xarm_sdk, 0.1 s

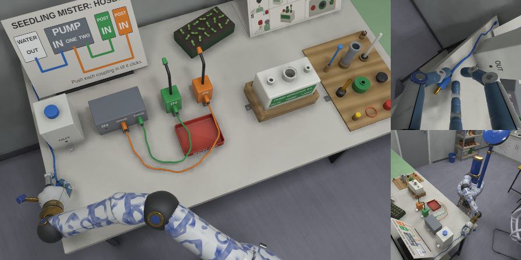R 710 330 34, 74 -19 -65, 11 -92 38, 23, tips 0 -20 146, 17 9 146, -17 10 146. Base. Camera 175 170 1242, 32 -25 -91, -58 -81 2
arm.set_servo_cartesian([709.8, 329.6, 34.3, 149.2, -41.3, 28.0])
arm.set_gripper_position(135)
arm.move_thumb(0.0, -19.5, 146.3)
arm.move_index(16.7, 9.2, 146.2)
arm.move_middle(-16.7, 9.6, 146.4)
base.move(0.0, 0.0, 0.0)

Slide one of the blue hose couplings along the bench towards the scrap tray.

arm.set_servo_cartesian([716.1, 327.8, 26.1, 149.2, -41.5, 28.1])
arm.set_gripper_position(134)
arm.move_thumb(0.0, -18.9, 146.2)
arm.move_index(16.2, 9.0, 146.1)
arm.move_middle(-16.5, 9.3, 146.5)
